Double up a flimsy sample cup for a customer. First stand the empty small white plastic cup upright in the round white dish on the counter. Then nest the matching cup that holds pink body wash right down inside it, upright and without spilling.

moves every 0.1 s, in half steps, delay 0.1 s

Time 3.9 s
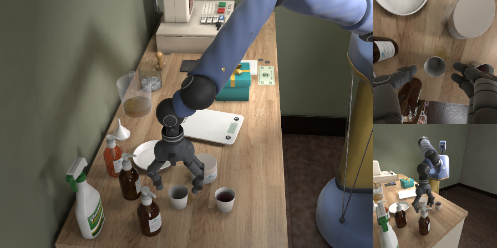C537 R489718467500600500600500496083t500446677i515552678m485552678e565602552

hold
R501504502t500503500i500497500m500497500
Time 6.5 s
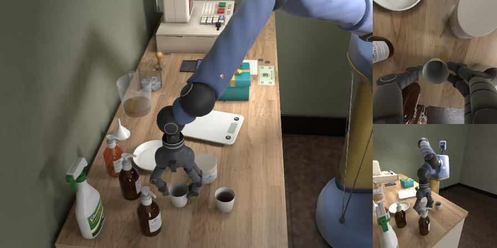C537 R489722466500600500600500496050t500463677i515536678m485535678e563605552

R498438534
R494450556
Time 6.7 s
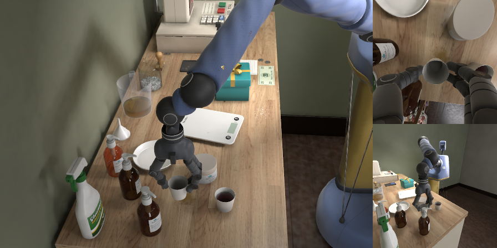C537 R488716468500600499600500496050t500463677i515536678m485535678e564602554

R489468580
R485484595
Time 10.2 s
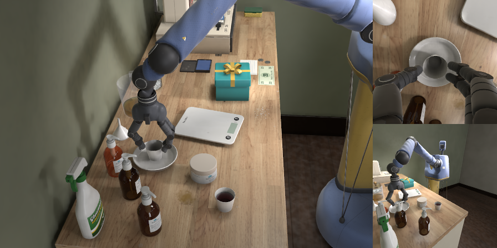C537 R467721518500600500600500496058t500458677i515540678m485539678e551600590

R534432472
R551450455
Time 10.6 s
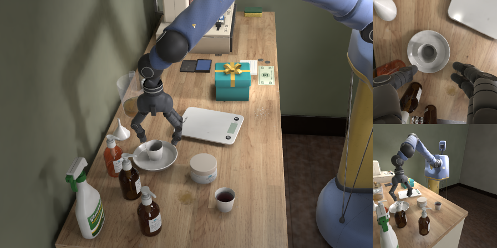C537 R474709511500600500600500496082t500447677i515551678m485551678e556593588

R583500424
R585500423
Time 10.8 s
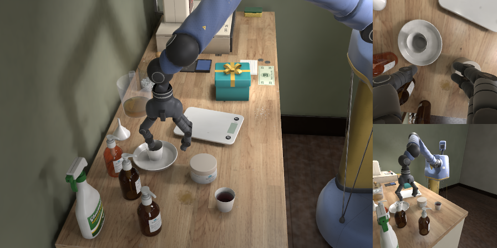C537 R482709503500600500600500496082t500447677i515552678m485551678e558591585

R585502423
R585502423
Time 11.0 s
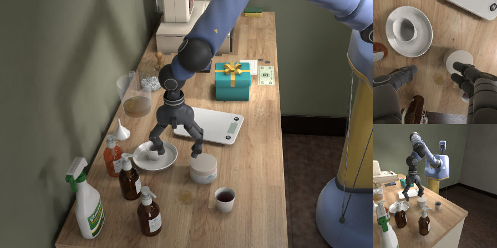C537 R491710494500600500600500496082t500447677i515552678m485551678e559590582

R583502424
R583502424
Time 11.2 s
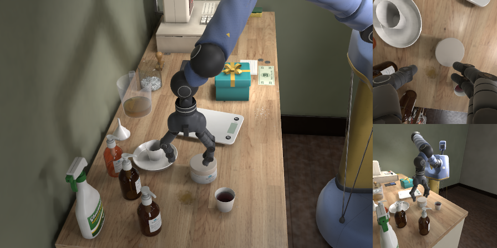C537 R500710486500600500600500496082t500447677i515552678m485551678e561590577

R582502423
R582502423
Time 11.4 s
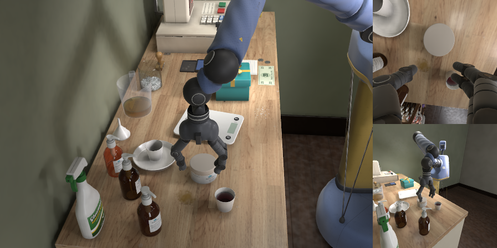C537 R508711477500600500600500496082t500447677i515552678m485551678e563589573

R576508432
R563516447
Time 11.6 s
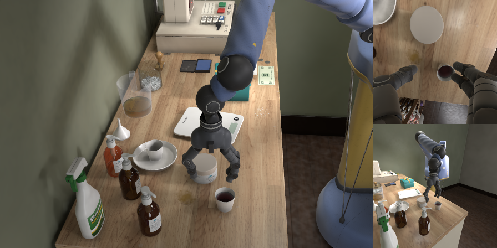C537 R516711469500600500600500496082t500447677i515552678m485551678e565589567

R540520466
R519520486
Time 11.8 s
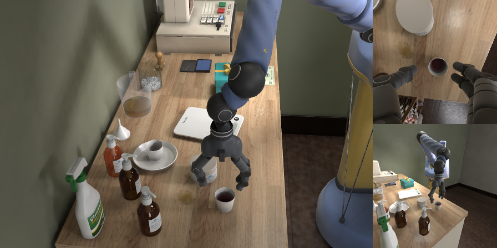C537 R522714463500600501600500496082t500447677i515552678m485551678e567590562

R506514498
hold
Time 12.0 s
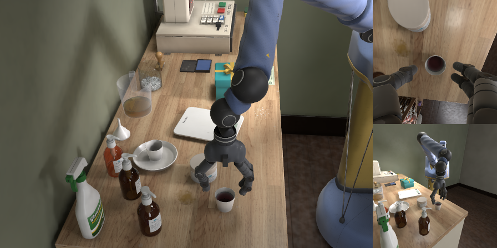C537 R523716462500600500600500496082t500447677i515552678m485551678e567591561

hold
R504494502
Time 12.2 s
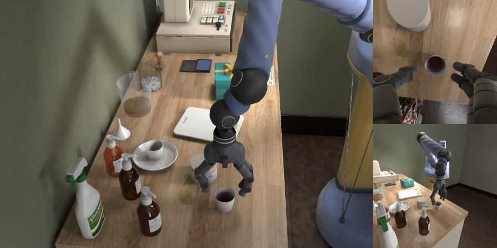C537 R523717462500600500600500496082t500447677i515552678m485551678e566592561

hold
hold
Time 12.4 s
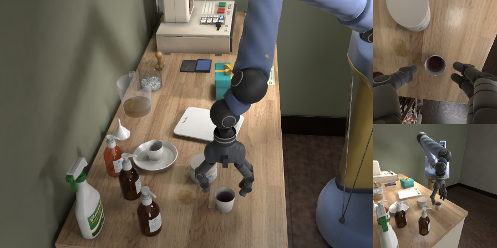C537 R523717462500600500600500496082t500447677i515552678m485551678e566592561

R502504503t500505500i500495500m500495500
R502512503
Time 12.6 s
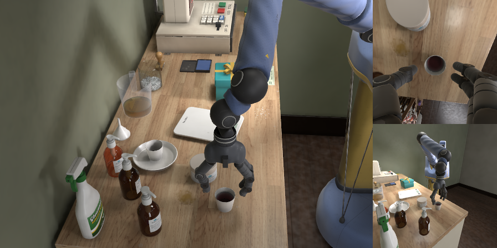C537 R523717462500600500600500496082t500447677i515552678m485551678e566592561

R505524504m500495500
R505532504t500505500i500495500m500495500
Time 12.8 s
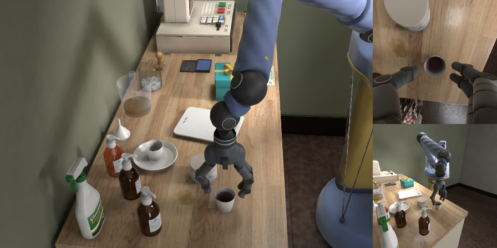C537 R523719462500600500600500496075t500451677i515548678m485548678e566592561

R504528505t500502500i500498500m500498500
R502518503t500503500i500498500m500498500
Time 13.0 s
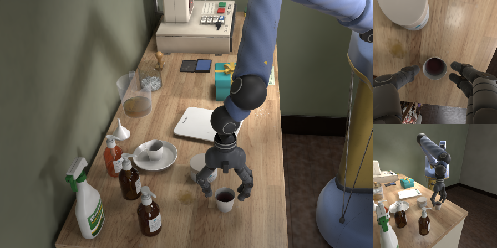C537 R524723462500600500600500496070t500453677i515546678m485545678e565594560

R504506502
Rt500503500i500498500m500498500
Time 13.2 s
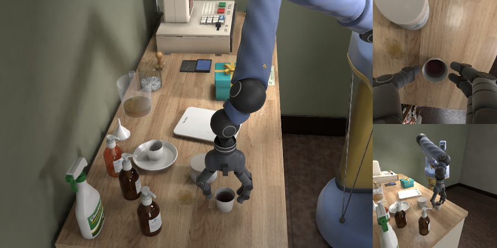C537 R523725462500600500600500496069t500454677i515545678m485545678e564595560

hold
Rt500500499m500499500
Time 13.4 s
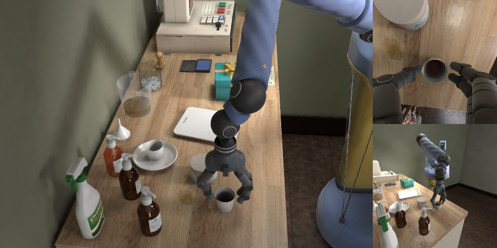C537 R524725462500600500600500496066t500455677i515545678m485544678e564596560

Rt500504500i500496500m500496500
Rt500511500i500488500m500488500
Rt500501500i500499500m500499500
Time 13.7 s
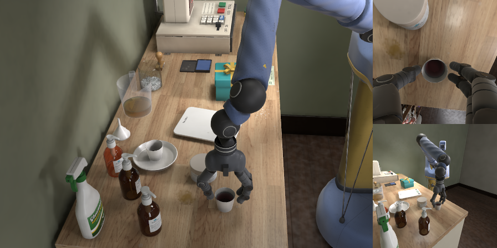C537 R524725462500600500600500496065t500456677i515543678m485543678e564596560

Rt500504499i500496499m500497499
Rt500501500i500494500
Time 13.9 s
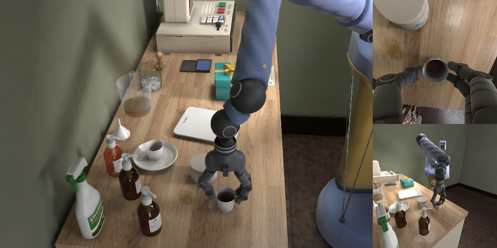C537 R524725462500600500600500496053t500462677i515537679m485538678e564596560

Rt500504499i500496499m500496499
Rt500504500
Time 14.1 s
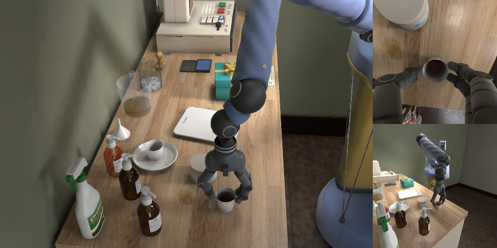C537 R524725462500600500600500496053t500462676i515537678m485538678e564596560

Rt500504499m500497500
hold
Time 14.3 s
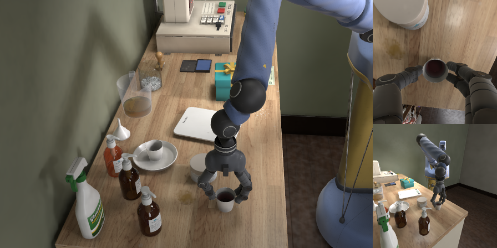C537 R524725462500600500600500496052t500462676i515536678m485537678e564596560

Ri500498500
hold
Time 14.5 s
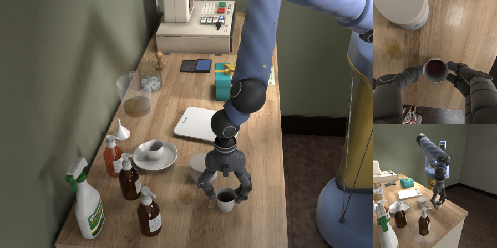C537 R524725462500600500600500496051t500463676i515536678m485537678e564596560

hold
R502488503
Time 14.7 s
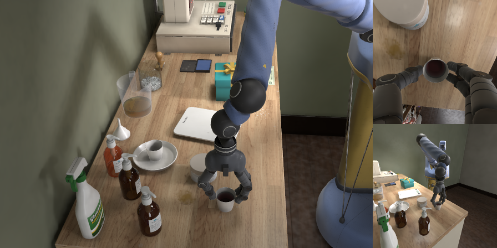C537 R524725462500600500600500496051t500463676i515536678m485537678e564596560

R502476503
R502456503
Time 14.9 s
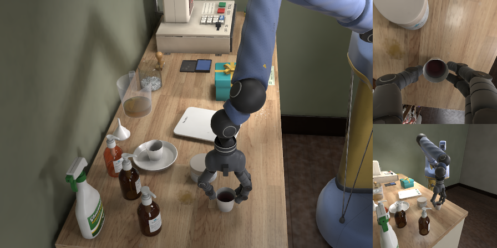C537 R524724462500600500600500496051t500463676i515536678m485537678e564595560

R501442504
R492432513
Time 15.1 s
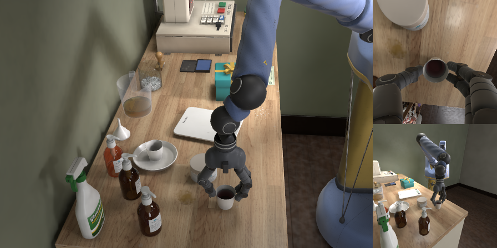C537 R524721462500600500600500496051t500463676i515536678m485537678e565593561

R482428523
R469438535
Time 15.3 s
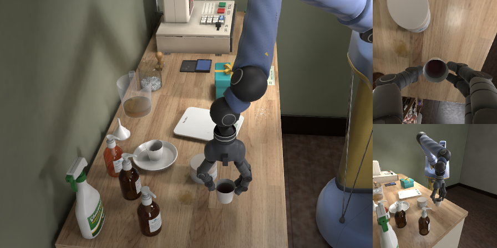C537 R523714463500600500600500496051t500463676i515536678m485537678e566590563

R454454549
R441472561
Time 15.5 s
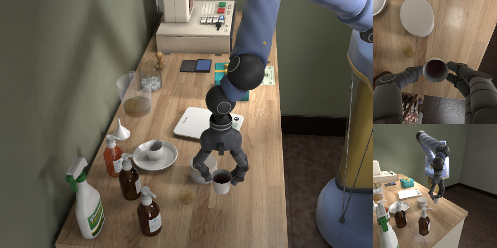C537 R520707467500600499600500496051t500463676i515536678m485537678e567587566

R434486568
R433492574
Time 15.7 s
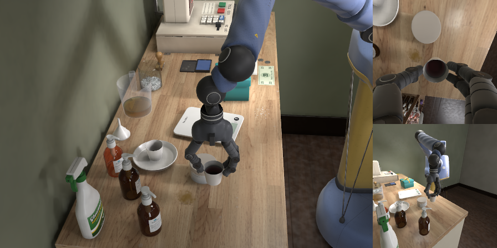C537 R513705473500600499600500496051t500463676i515536678m485537678e566586570

R431492575
R431492575
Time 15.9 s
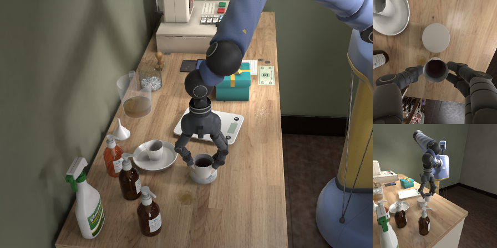C537 R506704480500600499600499496051t500463676i515536678m485537678e564586575

R432492572
R432492572
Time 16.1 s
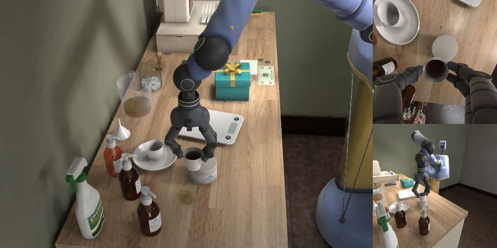C537 R498704488501600499600499496051t500463676i515536678m485537678e562587579

R432494572
R433494574
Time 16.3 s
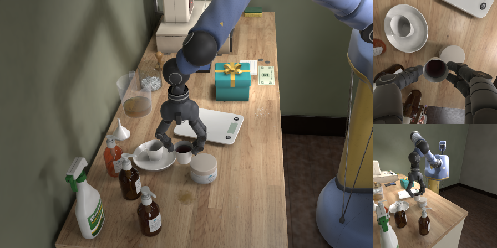C537 R491704495501600499600499496051t500463676i515536678m485537678e561587583

R433492574
R433492571
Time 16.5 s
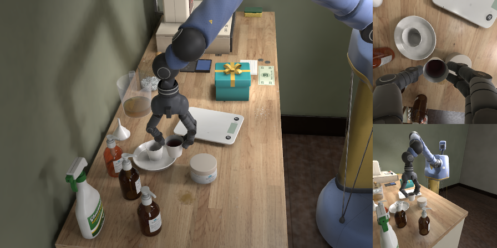C537 R484704503501600499600499496051t500463676i515536678m485537678e559588586

R438496568
R450506557
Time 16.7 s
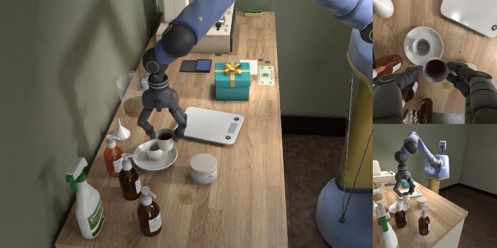C537 R476703510501600499600499496051t500463676i515536678m485537678e558589588

R463514544
R479518525
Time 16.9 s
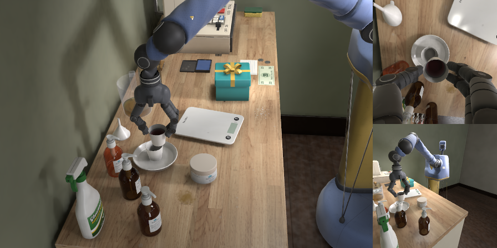C537 R470704516501600499600499496051t500463676i515536678m485537678e557591589

R492516513
R501508504501500502500
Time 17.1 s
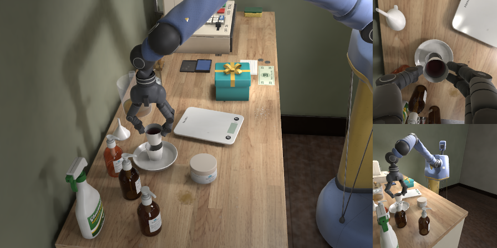C537 R467706519501600500600499496051t500463676i515536678m485537678e556592590

hold
hold
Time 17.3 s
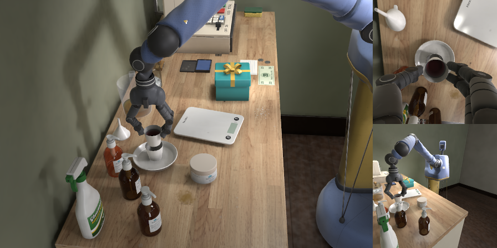C537 R467708520500600500600500496051t500463676i515536678m485537678e555593590

hold
hold
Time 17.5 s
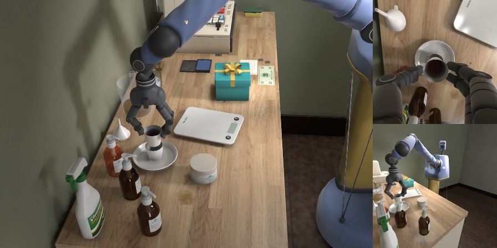C537 R467708520500600500600500496051t500463676i515536678m485537678e555593590

hold
hold
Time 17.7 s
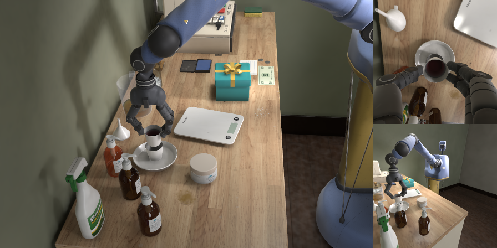C537 R467708520500600500600500496051t500463676i515536678m485537678e555593590

hold
hold
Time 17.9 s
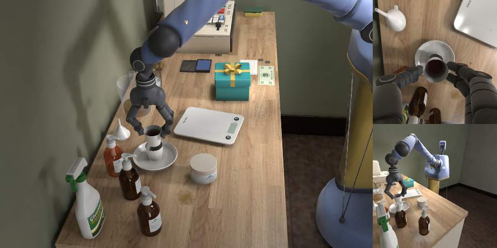C537 R467708520500600500600500496051t500463676i515536678m485537678e555593590

R503502500
R503508500
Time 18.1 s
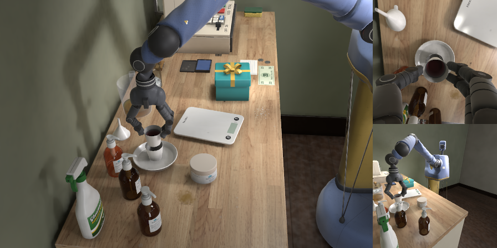C537 R467708520500600500600500496051t500463676i515536678m485537678e555593590

R501514502
R502516503
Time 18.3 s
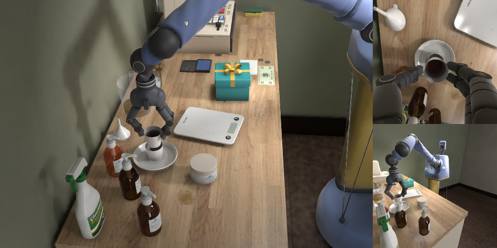C537 R467709519500600500600500496051t500463676i515536678m485537678e555594590

R502516503
R504516502
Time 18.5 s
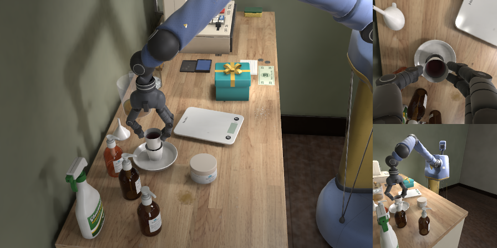C537 R467711519500600500600500496051t500463676i515536678m485537678e554595590

R504516502
R502516503
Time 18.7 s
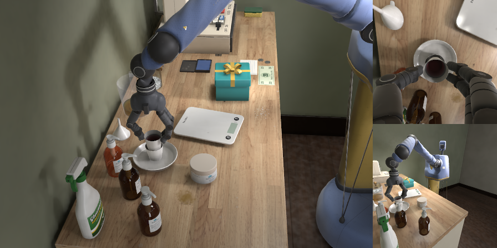C537 R467714519500600500600500496051t500463676i515536678m485537678e554596590

R502512503
R502508503
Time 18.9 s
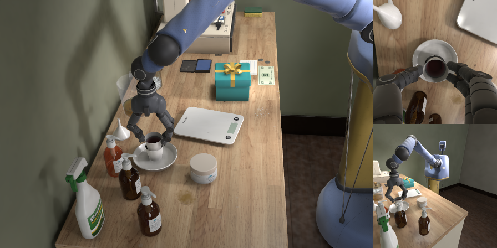C537 R467716519500600500600500496051t500463676i515536678m485537678e553597590

R504506502
R504504502
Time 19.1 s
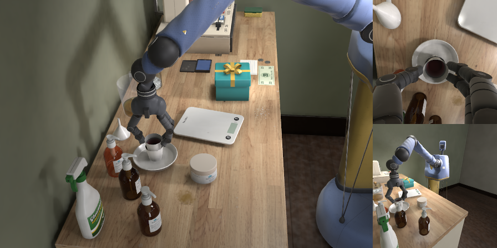C537 R467717519500600500600500496051t500463676i515536678m485537678e553598590

R504502502
R502500503
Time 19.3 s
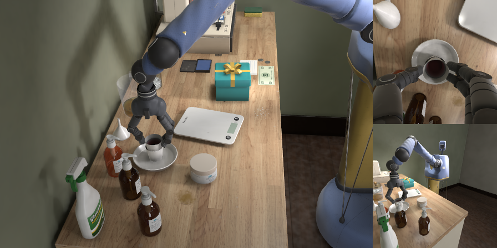C537 R467718519500600500600500496051t500463676i515536678m485537678e552598590

hold
hold
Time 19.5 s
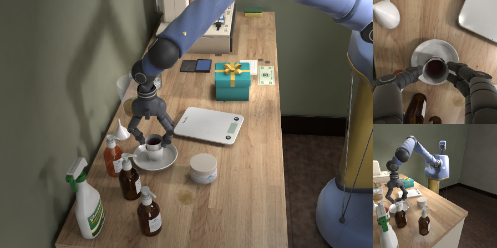C537 R467718519500600500600500496051t500463676i515536678m485537678e552598590

Rt500502500
R504494502t500501500i500499500m500499500
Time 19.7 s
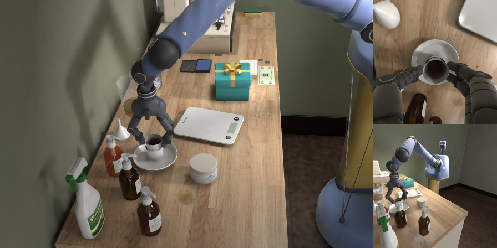C537 R467718519500600500600500496051t500463676i515536678m485537678e552598590

Rt500499500i500501500m500501500
R504492502t500498500i500503500m500502500
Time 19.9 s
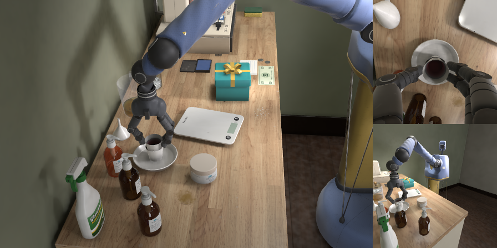C537 R467718519500600500600500496051t500463676i515536678m485537678e552598590

R502482503t500496500i500504500m500504500
R502468503t500495500i500505500m500505500
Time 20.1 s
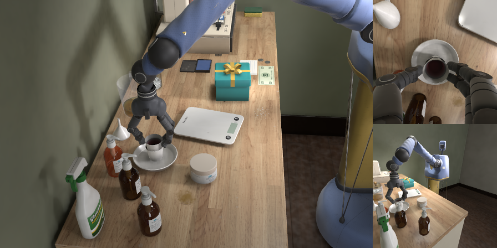C537 R467718519500600500600500496054t500462676i515538678m485538678e552598590

R504446502t500488500i500512500m500512500
R506430501i500510500m500509500
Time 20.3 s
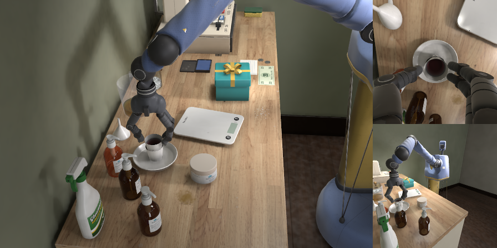C537 R467714520500600500600500496060t500458676i515541678m485542678e553597590

R506420501
R504424502
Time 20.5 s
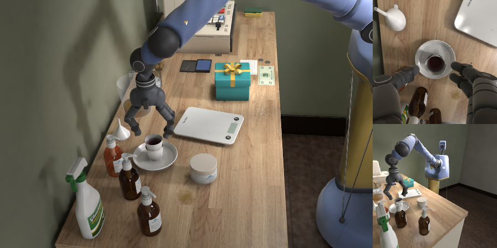C537 R467706520500600500600500496075t500451676i515548678m485548678e555593590

R503442500
R501462502
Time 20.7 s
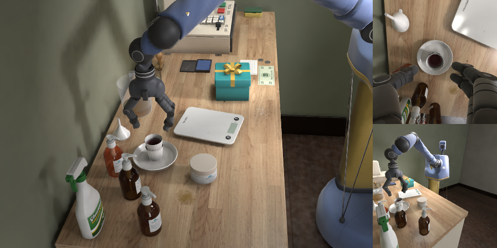C537 R467699520500600500600500496077t500449676i515549678m485549678e558589589

R502482503
R502490503
